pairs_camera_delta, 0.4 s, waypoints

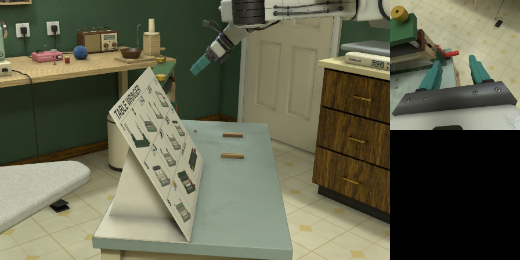R 3 -213 1675, -72 64 28, 9 -31 95, 60. Base. Camera 517, 2 -95 -32

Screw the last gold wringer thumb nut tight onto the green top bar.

done
